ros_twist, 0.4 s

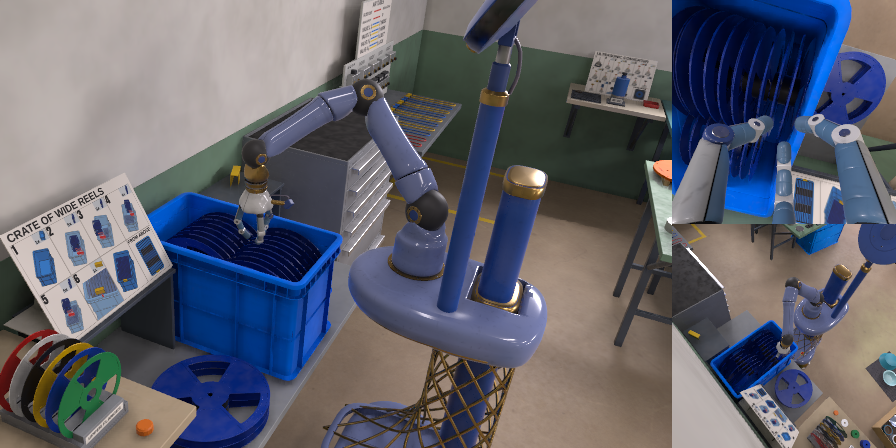R 498 114 450, 1 -8 -100, 27 96 -7, 30, tips 0 -23 147, 19 12 146, -20 12 147. Base. Camera -183 1425 1293, 29 -83 -47, -92 -37 10

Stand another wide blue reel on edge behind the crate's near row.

twist: {linear: {x: -0.135, y: 0.162, z: -0.006}, angular: {x: -0.59, y: -0.01, z: 1.49}}
gripper: {position: 0.030}
thumb: {thumb_x: 0.000, thumb_y: 0.000, thumb_z: 0.000}
index: {index_x: 0.000, index_y: 0.000, index_z: 0.000}
middle: {middle_x: 0.000, middle_y: 0.000, middle_z: 0.000}
cmd_vel: {linear: {x: 0.000, y: 0.000}, angular: {z: 0.000}}
